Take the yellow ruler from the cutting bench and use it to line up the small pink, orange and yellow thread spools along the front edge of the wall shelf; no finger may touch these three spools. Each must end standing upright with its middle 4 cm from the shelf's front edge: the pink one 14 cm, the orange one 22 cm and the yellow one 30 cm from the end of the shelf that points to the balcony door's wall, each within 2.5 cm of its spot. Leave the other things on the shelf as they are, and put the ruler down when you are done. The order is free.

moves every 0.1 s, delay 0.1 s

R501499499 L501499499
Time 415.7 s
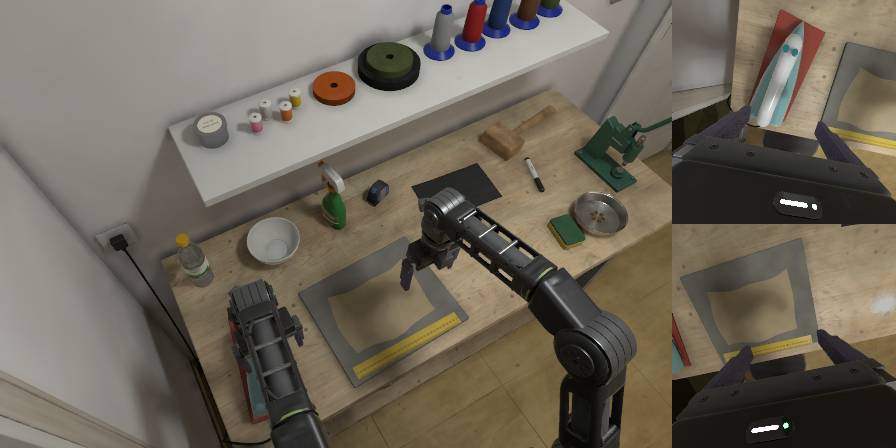C556 R549758386500600500588500547110e597685316 L461758339500600500588500547110e495684261

R501500499500501500500
R502502498500504500492
R504506497500507500500
R505508497500509500493
R507510496500513500500
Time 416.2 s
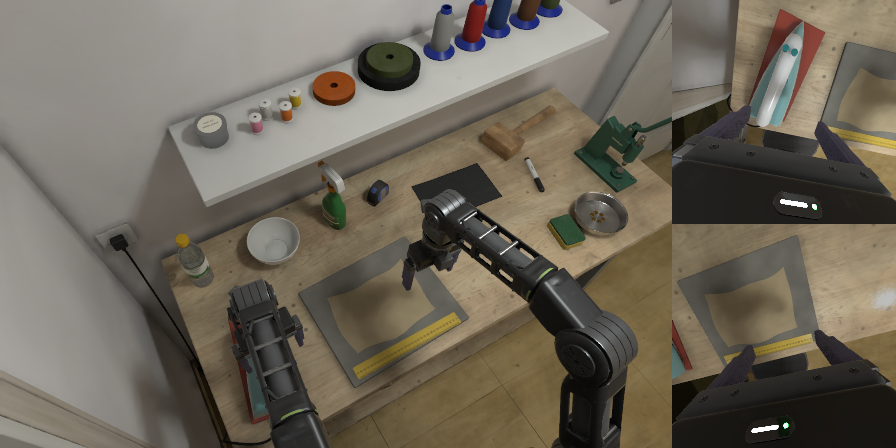C556 R550760385500600500591500542102e598685316 L461758339500600500588500547110e495684261

R508513495500516500492
R509515495501518500500
R510516495500519500493
R510516495500519500500
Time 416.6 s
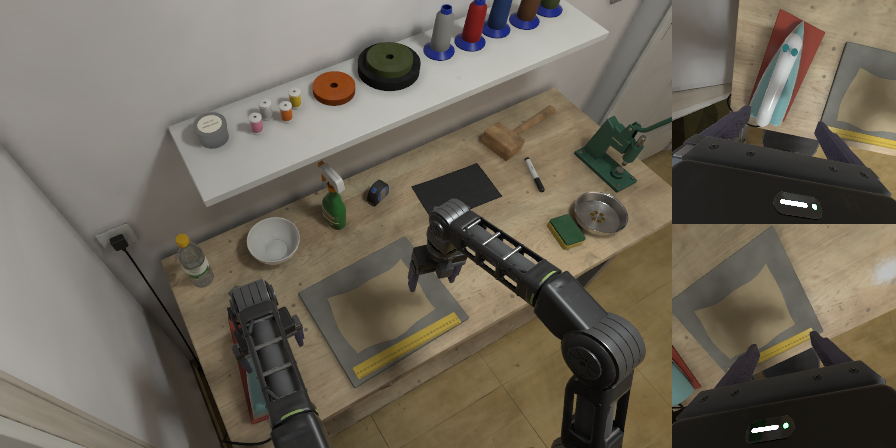C556 R553766384500600500598500520087e599683314 L461758339500600500588500547110e495685261

R510516494500518500492
R510515494500518500500
R509515495500519500492
R509516495500519500500
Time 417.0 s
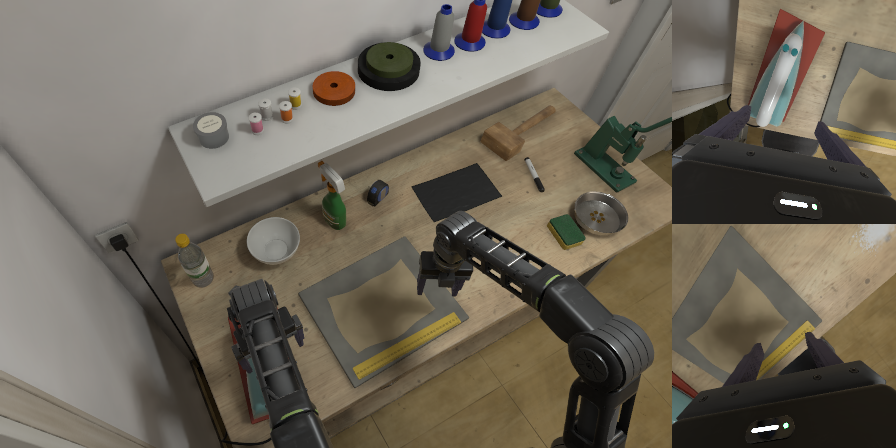C556 R557773382500600500600500491072e601683313 L461758339500600500588500547110e495685261

R510516495500518500493
R510515494501518500500
R510515494501519500494
R510515495500519501500
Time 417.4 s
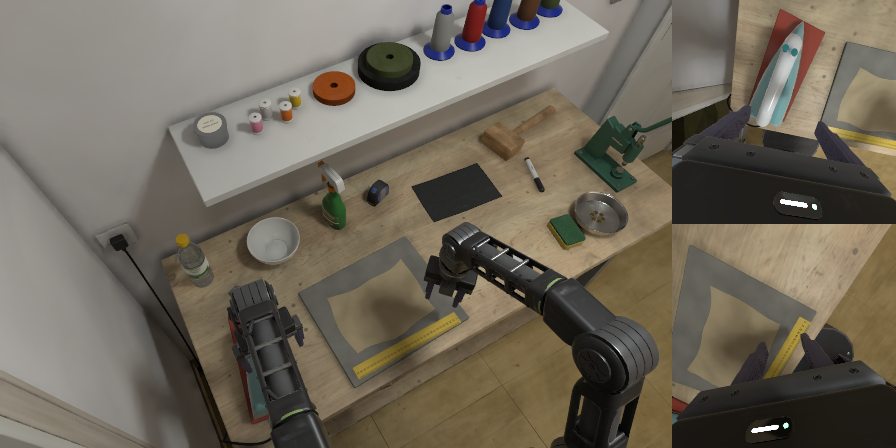C556 R561781380500600500593500462057e603682312 L461758339500600500588500547110e495685261

R510516495500518501500
R509516495500518500500
R509515495500519500500
R509515494500519500500
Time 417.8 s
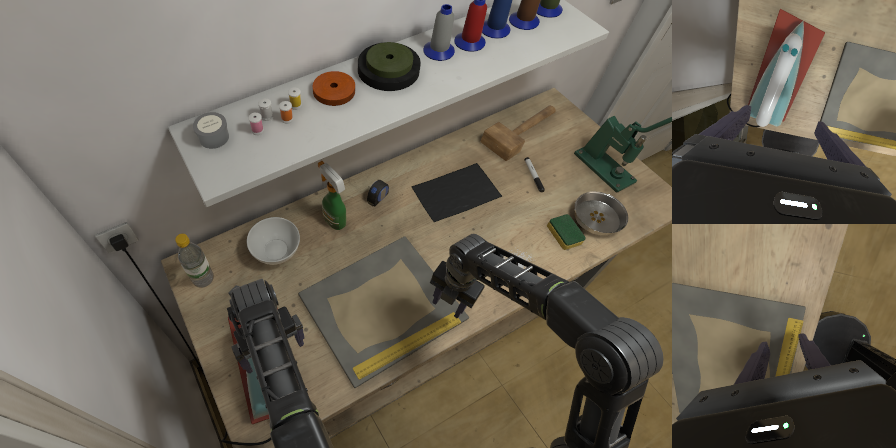C556 R565788378500600500578500437051e603682312 L461758339500600500588500547110e495685261

R510515495500518500500
R508513496500516500500
R507511496500513500500
R505509496501510500500
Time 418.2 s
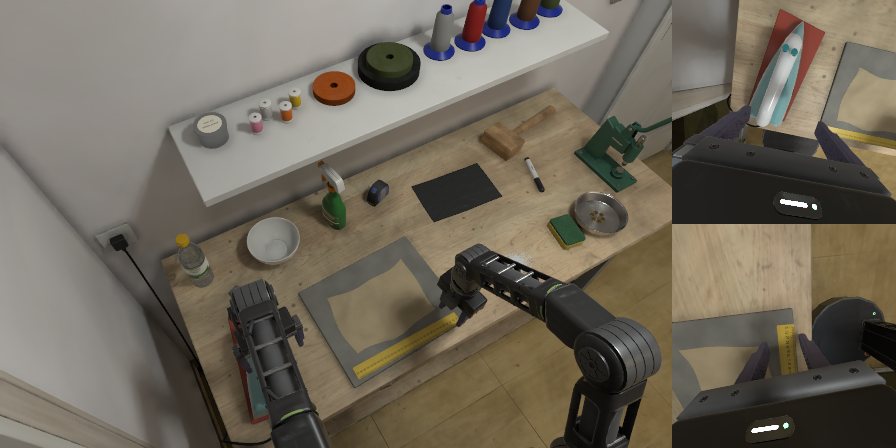C556 R569795376500600500557500418051e603682312 L461758339500600500588500547110e495685261

R504506497501507500500
R503502498500504500500
R501500499
hold
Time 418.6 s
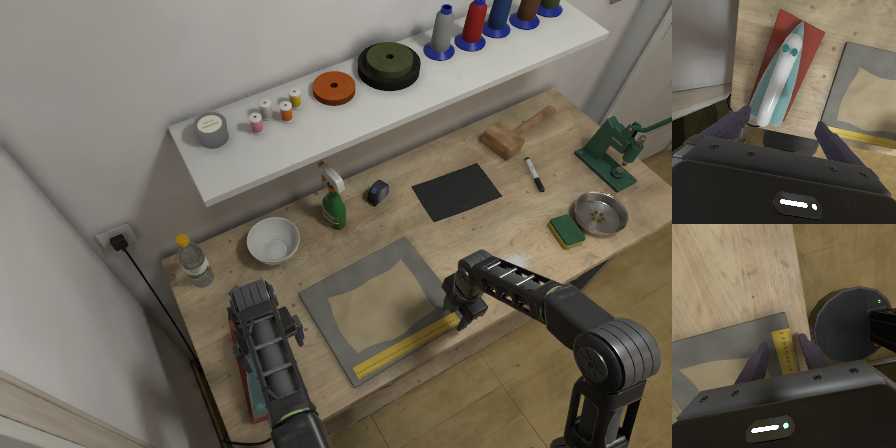C556 R571798375500600500547500412051e603682312 L461758339500600500588500547110e495685261

hold
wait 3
R500499498
hold
hold
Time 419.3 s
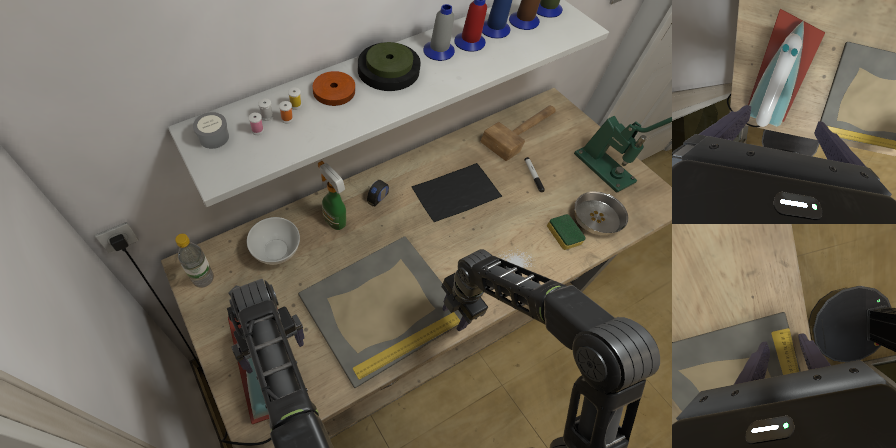C556 R571798375500600500547500412051e602682312 L461758339500600500588500547110e495685261

R501499499
R501500500
R501502501
R500504501
R500505501
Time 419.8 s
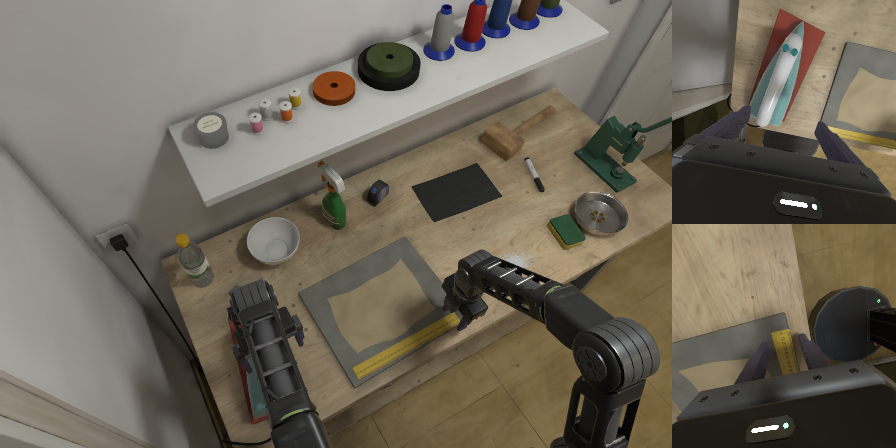C556 R571798375500600500547500412051e602682312 L461758339500600500588500547110e495685261

R501504501
R501504500
R501504500
R501505499
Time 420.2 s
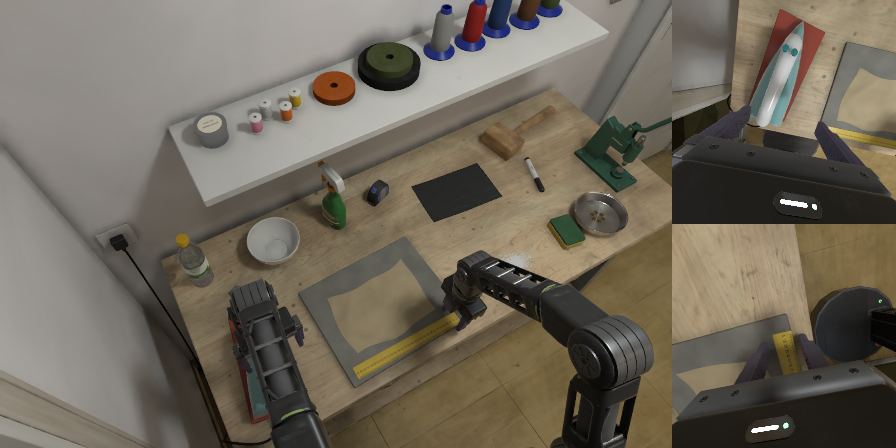C556 R571801376500600500547500412051e601683314 L461758339500600500588500547110e495685261

R500504499
R500504499
R500504500
R500504499
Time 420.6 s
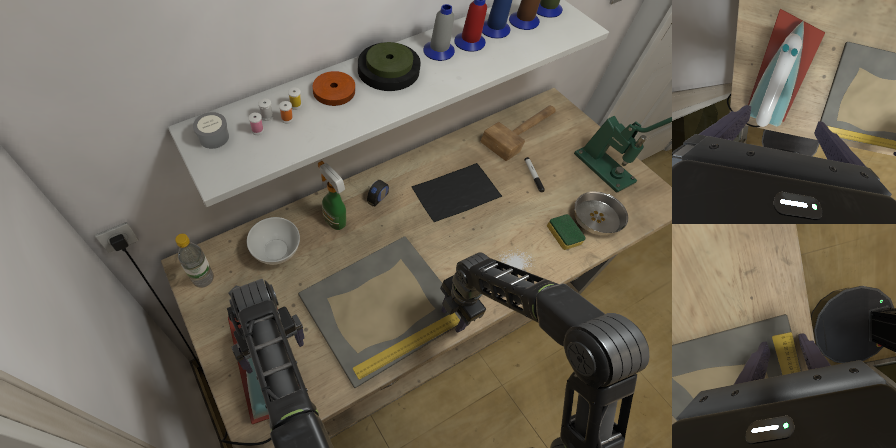C556 R571803376500600500547500412051e600684314 L461758339500600500588500547110e495685261

R501504499
R500499499
hold
hold
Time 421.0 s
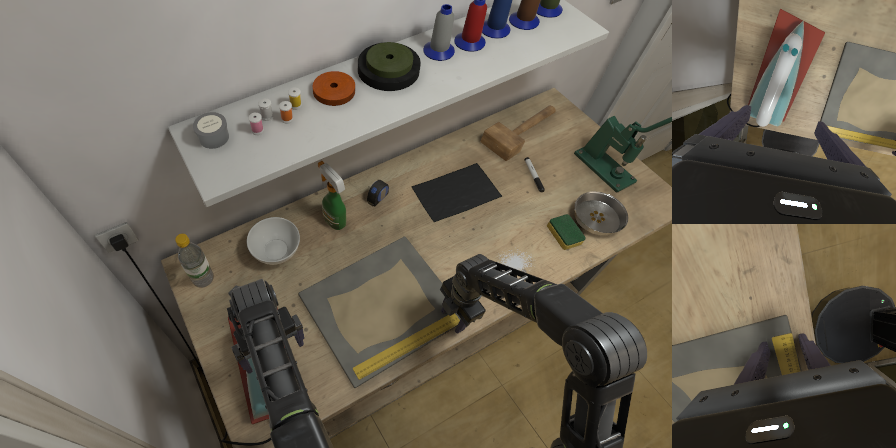C556 R571804376500600500547500412051e600684315 L461758339500600500588500547110e495685261

R501499499
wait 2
R500500499500500500460
R501500499500500500460
R501499499500500500460
hold
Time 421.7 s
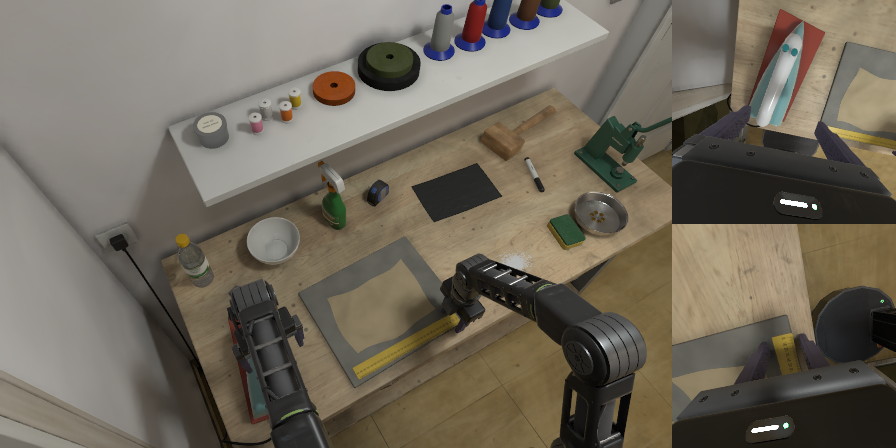C556 R571804376500600500547500412051e600684315 L461758339500600500588500547110e495685261

R500499499500500500460
R500499499500500500462
hold
hold
R500494499
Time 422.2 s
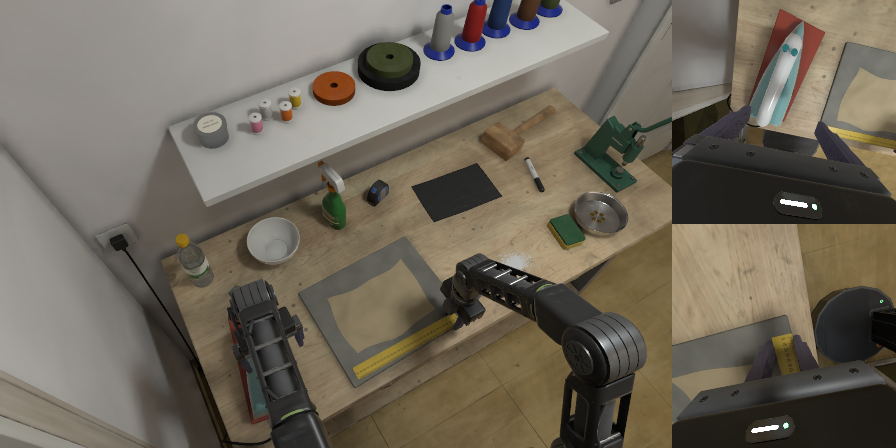C556 R571804376500600500547500412033e600684315 L461758339500600500588500547110e495685261

R500487500
R500477501501500500500
R497471504502500501500
R491469514506499504500
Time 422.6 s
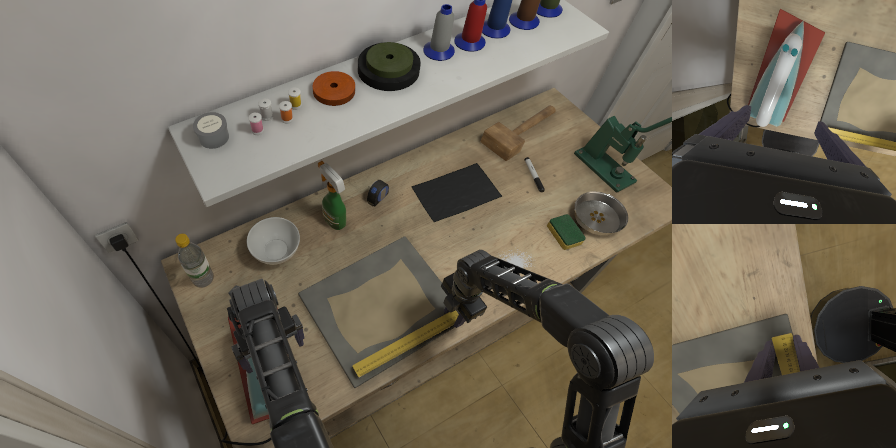C556 R571798376500600501547501412033e602682313 L461758339500600500588500547110e495685261

R485470526510499507500
R481476533513498509500
R478482535515498510500
R478482536516498510500
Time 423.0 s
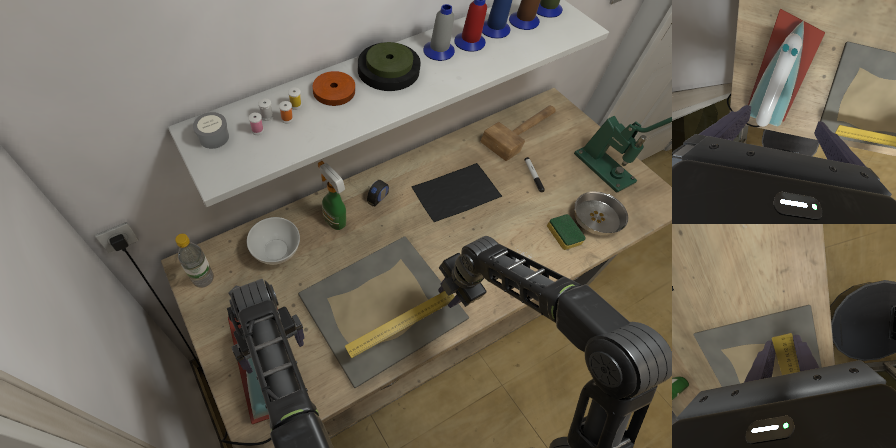C556 R565786387491599514548517414033e606681310 L461758339500600500588500547110e495685261

R478479535516498510500
R478476534516498510500
R479474532516498511500
R480471531516498511500
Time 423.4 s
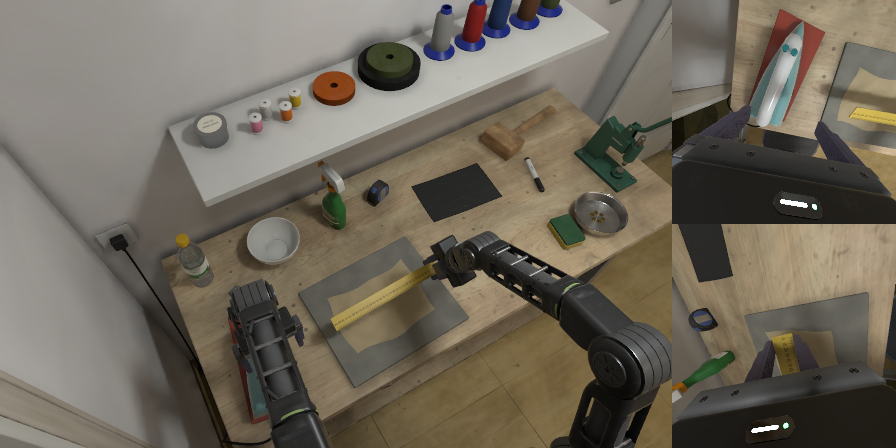C556 R555777403476590536546543423033e607681310 L461758339500600500588500547110e495685261

R480468530516498510500
R481466528515498510500
R482465526515498510500
R483462524516498510500
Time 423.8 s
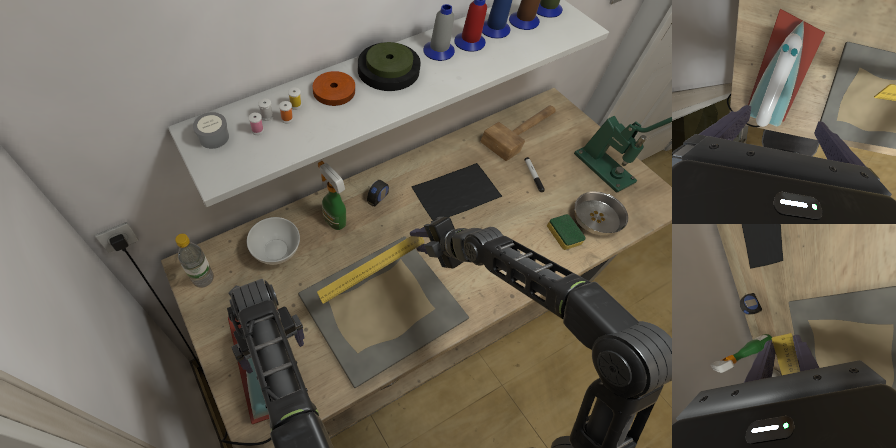C556 R546764417462574555540567437033e609681310 L461758339500600500588500547110e495685261

R484460521516498510500
R485459518515498510500
R486459516515498510500
R488460514514498510500
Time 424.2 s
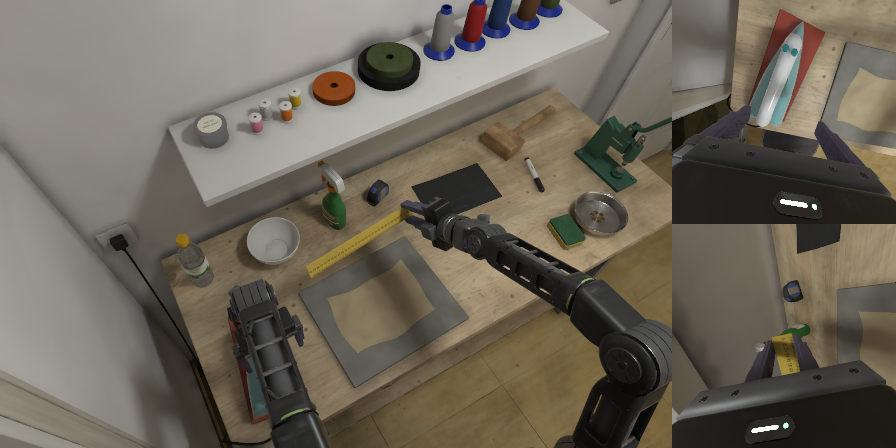C556 R538747427450553569530585456033e613682311 L461758339500600500588500547110e495685261

R490461511513498509500
R491459509513498509500
R490455508514498509500
R491451506515497510500
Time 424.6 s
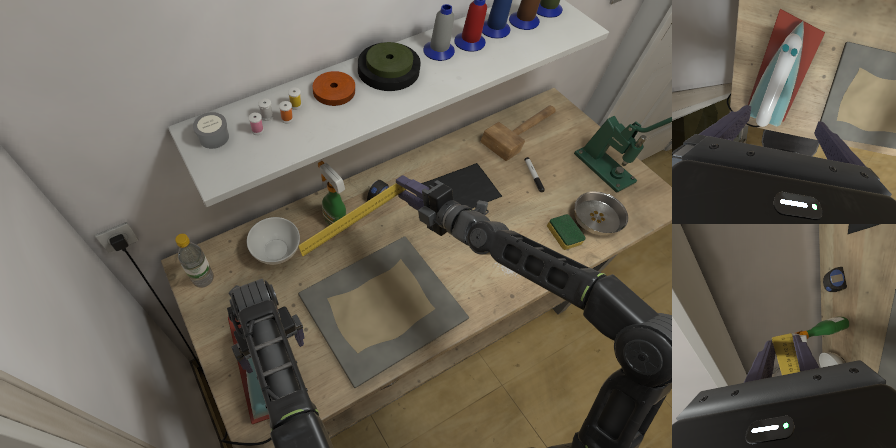C556 R534730433443531576519595475033e622686315 L461758339500600500588500547110e495685261

R492449503516497511500e515511510
R495449501516498511500e512510509
R495450498515497510500e511510510
R498451497516497510500e509510509
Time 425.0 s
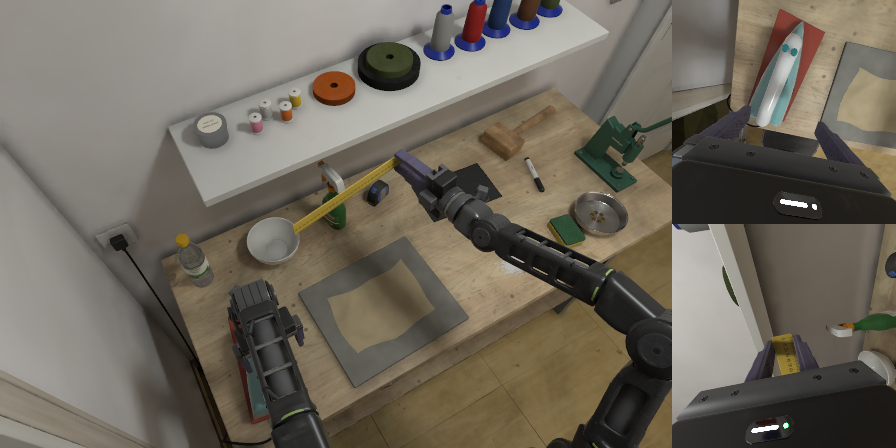C556 R531708436438504578505600499033e628690319 L462758339500600500588500547110e495685261

R499451494516498511500e507509509
R501452491515498511500
R503454489515498510500
R504459489514498509500
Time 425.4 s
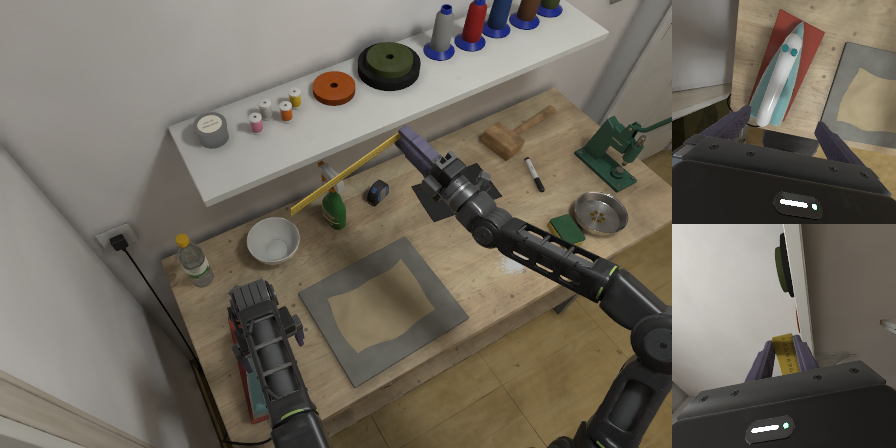C556 R531686434437476574489597522033e632693322 L461758339500600500588500547110e495684261

R504466490512498507500
R503474490509499506500
R503482492506499504500
R502489494504499502500
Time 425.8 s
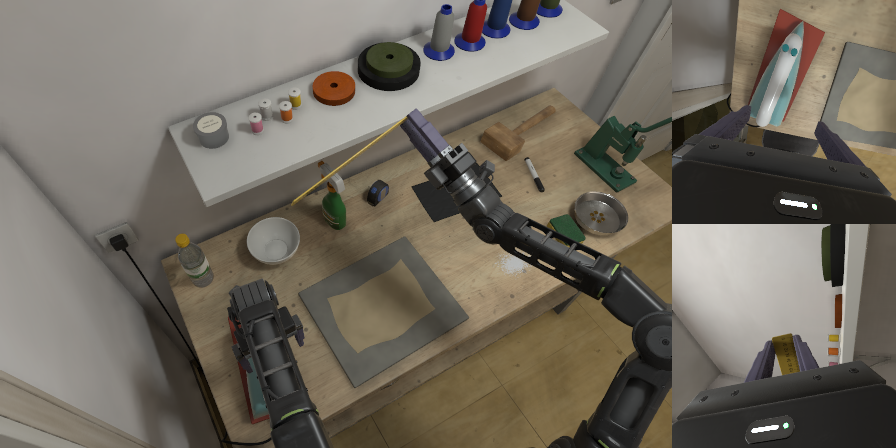C556 R533671430439456566478590538033e633695324 L462758339500600500588500547110e495684261

R502495497
hold
R500499499
hold
R501497499500501500500
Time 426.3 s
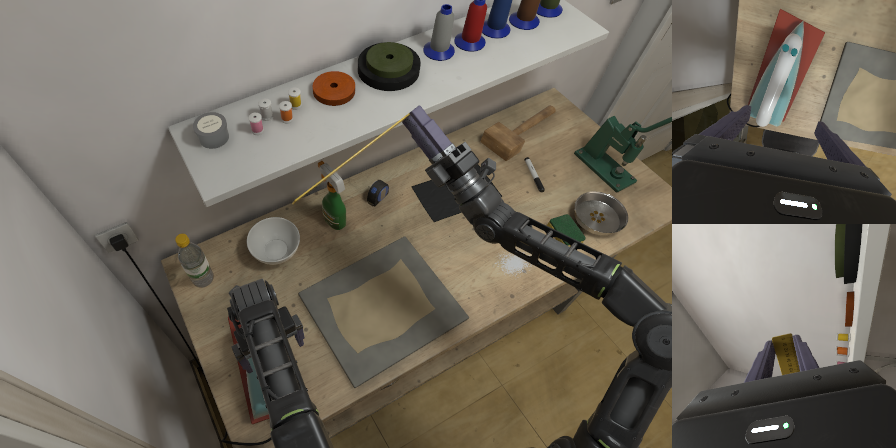C556 R533668429439453564476588541033e634696324 L462758339500600500588500547110e495684261

R502494500502502499500
R503489501504504498500
R505485503505505497500
R506479503507507496500
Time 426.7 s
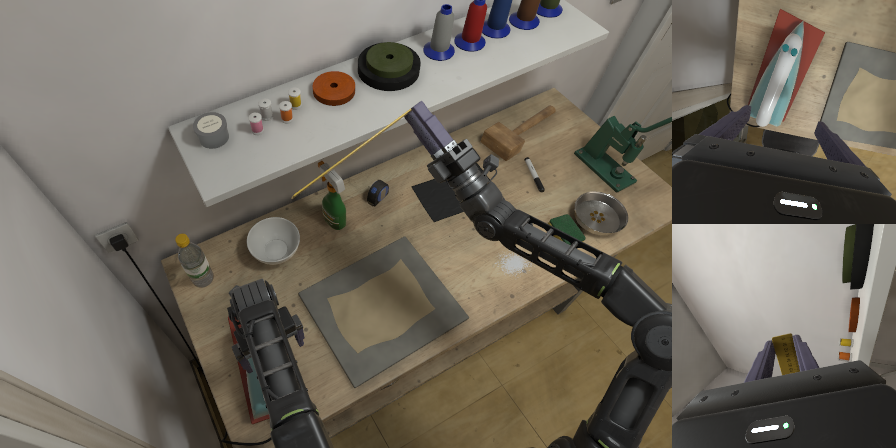C556 R534665430441452565480587546033e633695324 L462758339500600500588500547110e495684261

R507475503509510494500
R506472502510511493500
R505471501511511493500
R503472500511512493500
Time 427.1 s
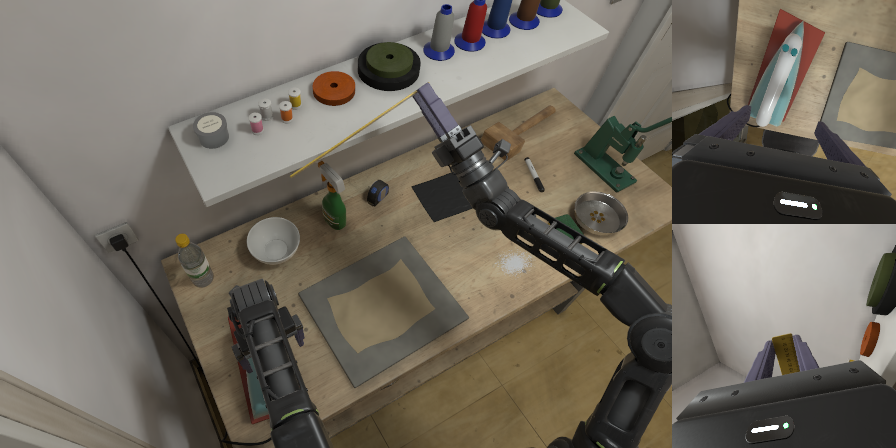C556 R537654432445448566496580560033e630693323 L462758339500600500588500547110e495684261

R500474499511512493500
R497475497511512493500
R495476496511512493500
R493478495511512492500
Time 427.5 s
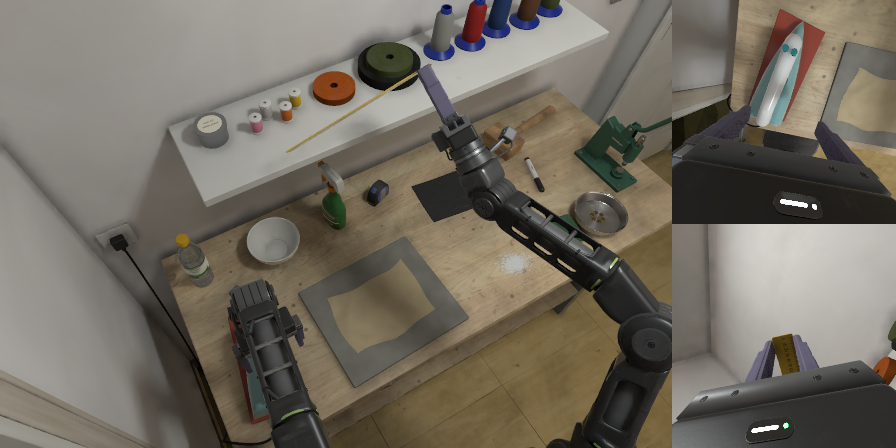C556 R536643432452443566517568571033e625691323 L462758339500600500588500547110e495684261

R490481494511511492500
R487483493511511493500
R485485494511512493500
R483486493512512493500
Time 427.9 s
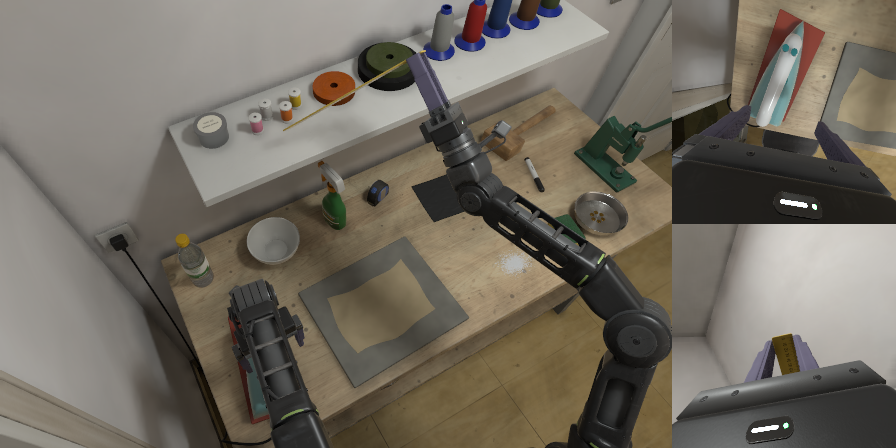C556 R531635430456437564538552577033e620691325 L462758339500600500588500547110e495684261

R481488493512511492500
R479491494511511492500
R477494494511512493500
R474496494512512493500
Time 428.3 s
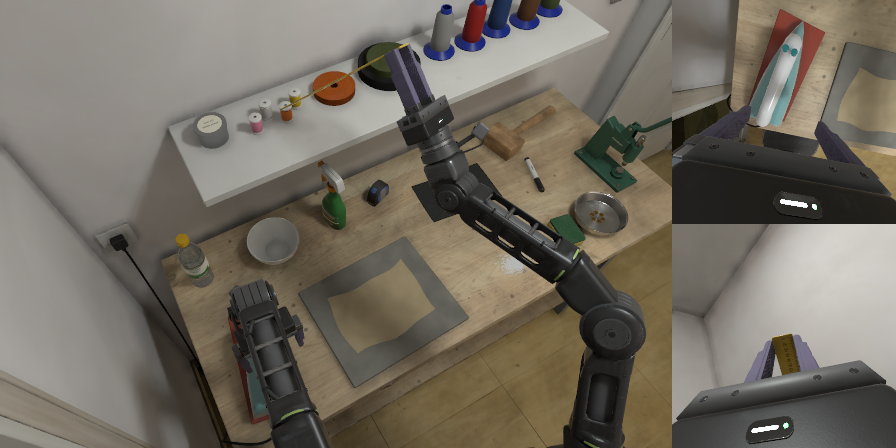C556 R522631428459431560557532576033e611693329 L462758339500600500588500547110e495684261

R472498495512511492500
R472501497511511493500
R472503498510511493500
R474508499509510494500
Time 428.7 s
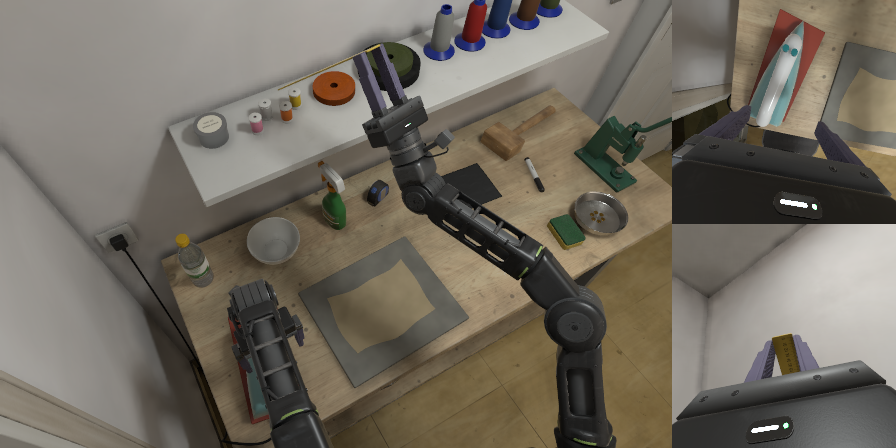C556 R509631427461426555573512568033e599698334 L461758339500600500588500547110e495684261

R480516499507507496500
R488520499505504497500
R497517499
R502512497
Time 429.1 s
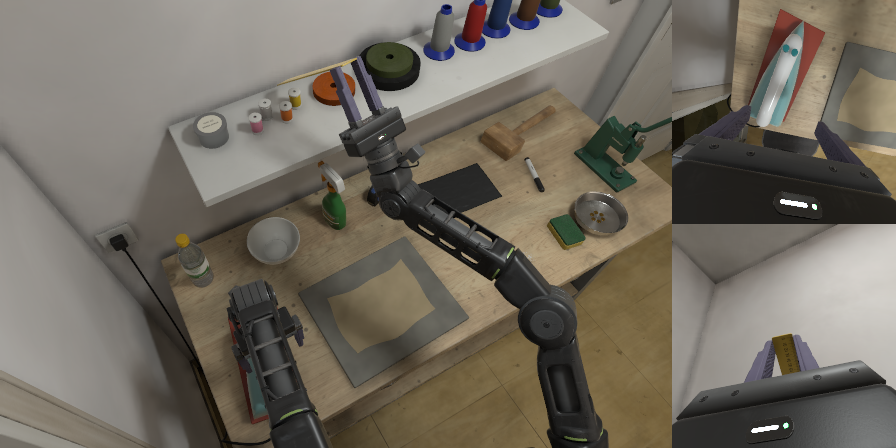C556 R501638427462423551579501561033e591703337 L461758339500600500588500547110e495684261

R505505494
R507501491
R510499488
R511500486
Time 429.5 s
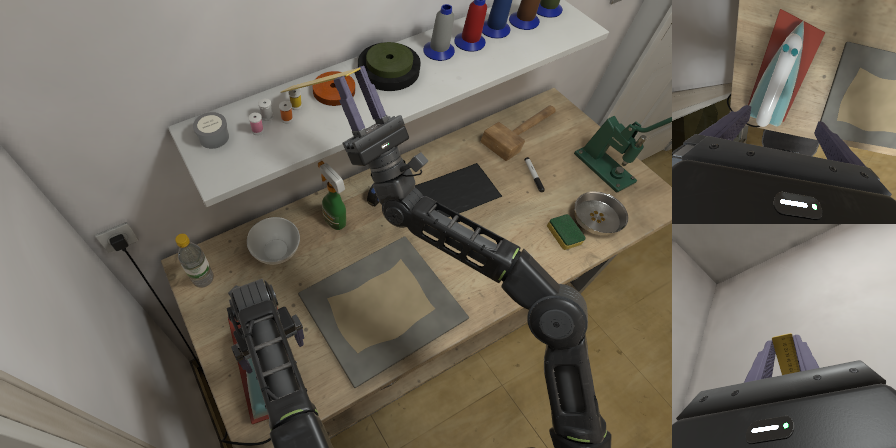C556 R503641425461423551579501561033e594702336 L461758339500600500588500547110e495684261

R512500484
R512500484
R512500484
R512500485
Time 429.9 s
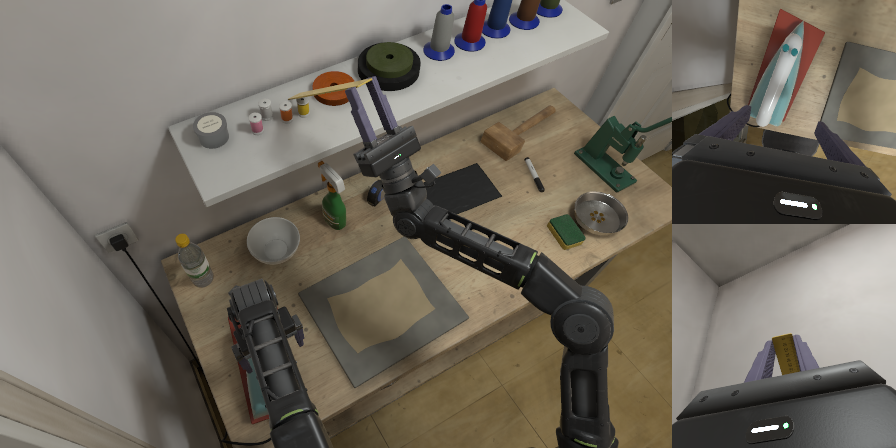C556 R508641418461423551579501561033e602696332 L461758339500600500588500547110e495684261

R512500484
R512500484
R512500484e513494492
R512500484
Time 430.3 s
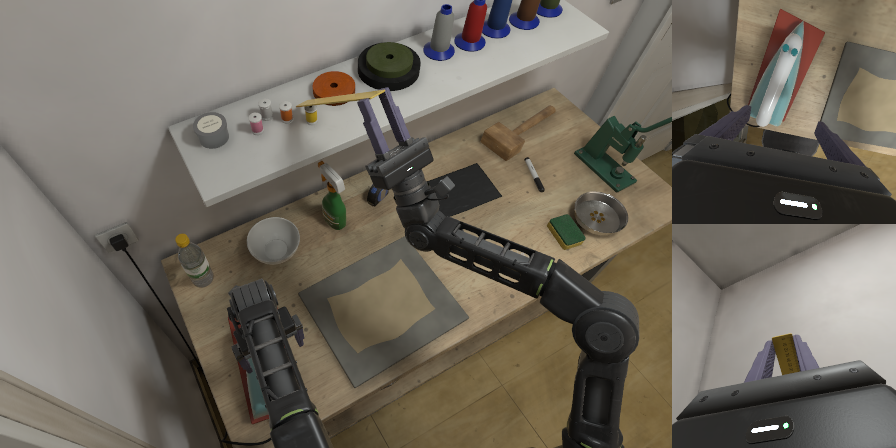C556 R514642411461423551579501561033e608692327 L461758339500600500588500547110e495684261

R512500485
R512500484
R512501485
R510500487
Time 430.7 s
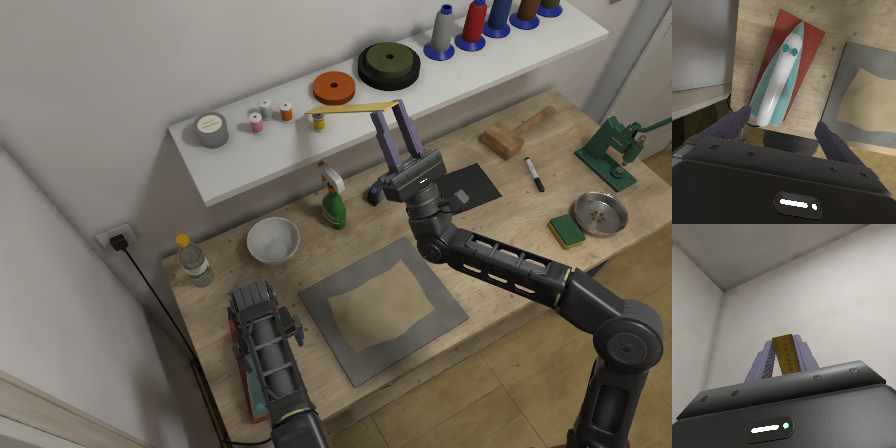C556 R519642405461423551579501561033e614688322 L461758339500600500588500547110e495685261

R508500490
R505497493
R502492497
R499486500
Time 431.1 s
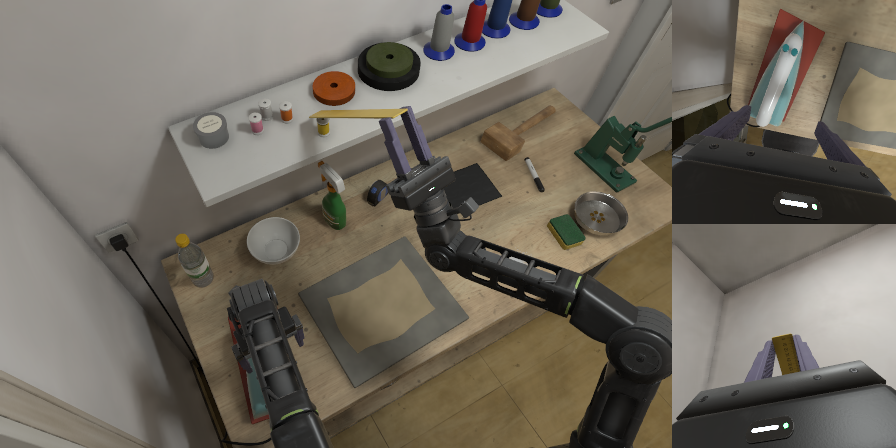C556 R522642401461423551579501561033e616686317 L461758339500600500588500547110e495685261

R495481502500501501500
R487482506499504502500
R475488511498507504500
R467495514497509506500
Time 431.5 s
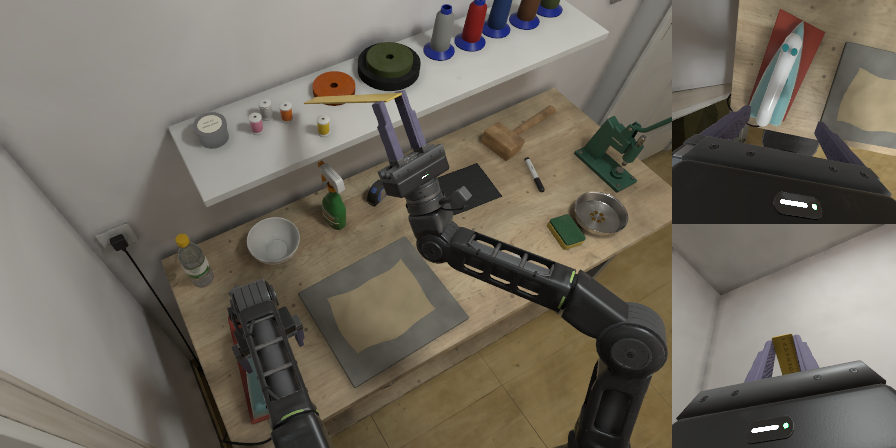C556 R517635404466423554582504557033e613687320 L462758339500600500588500547110e495685261

R464498514497510507500
R466498512497510506500
R472499510498508505500
R480499507498506504500
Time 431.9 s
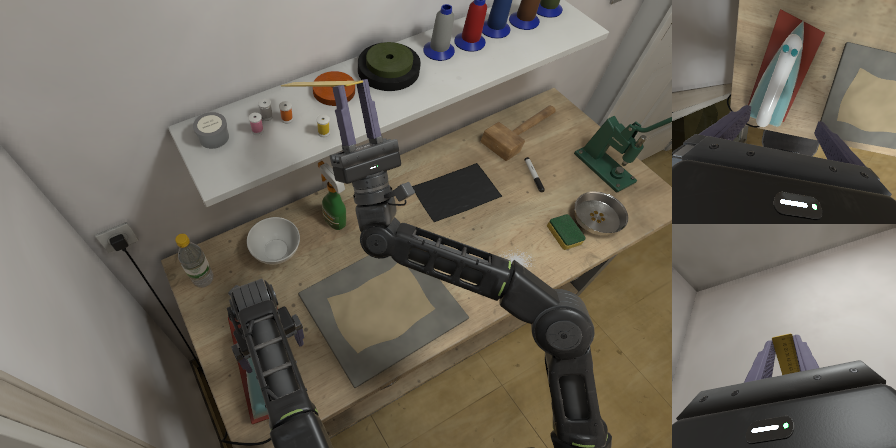C556 R502634411481423561588514545033e592696330 L461758339500600500588500547110e495684261

R487499505499504503500
R492499502499502501500
R498499500500501500500
hold
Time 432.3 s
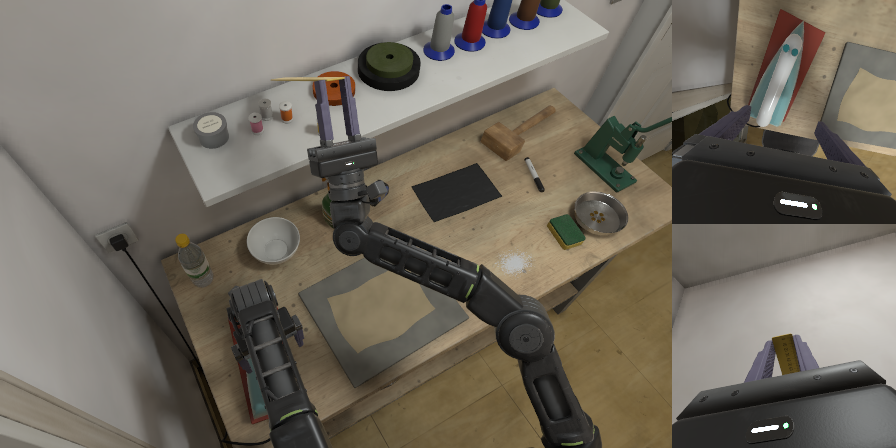C556 R496634413487424564590517539033e578703331 L461758339500600500588500547110e495684261

hold
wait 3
R502499498
hold
hold
